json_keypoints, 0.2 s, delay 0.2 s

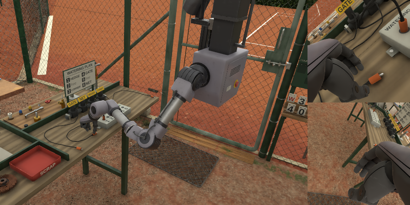R 398 -597 163, -4 1 -100, 21 98 1, 33, tips 15 23 124, 23 71 125, 5 70 125, -11 40 66, -27 38 59. L 510 454 44, 0 -4 -100, -100 0 0, 32, tips 15 -23 124, 23 -71 125, 5 -70 125, -11 -40 66, -27 -38 59. Base. Camera -516 1220 893, 54 -71 -46, -77 -63 7
{"right": {"points": [402.3, -598.4, 283.4, 392.2, -622.5, 163.3, 403.2, -570.9, 163.6], "thumb": [15.0, 22.6, 124.0], "index": [22.6, 70.7, 125.3], "middle": [5.0, 70.1, 125.3], "ring": [-11.3, 40.1, 65.8], "little": [-27.1, 37.7, 59.2]}, "left": {"points": [509.3, 457.8, 164.1, 483.4, 453.5, 44.1, 535.7, 453.6, 44.2], "thumb": [15.3, -23.0, 124.2], "index": [22.6, -70.5, 125.3], "middle": [5.0, -70.0, 125.3], "ring": [-11.3, -40.4, 66.0], "little": [-27.1, -38.0, 59.3]}, "base": [0.0, 0.0, 0.000]}

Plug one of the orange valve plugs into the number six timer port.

{"right": {"points": [402.3, -598.5, 283.4, 392.2, -622.5, 163.4, 403.2, -571.0, 163.7], "thumb": [15.1, 22.6, 123.9], "index": [22.5, 70.8, 125.2], "ring": [-11.6, 40.2, 65.3], "little": [-27.4, 38.0, 58.7]}, "left": {"points": [509.0, 447.2, 142.5, 488.7, 442.9, 22.5, 529.7, 442.9, 22.6], "thumb": [15.3, -28.0, 124.2], "index": [22.4, -63.7, 125.4], "middle": [5.0, -63.2, 125.3], "ring": [-11.3, -40.6, 66.2], "little": [-26.9, -38.2, 59.5]}}
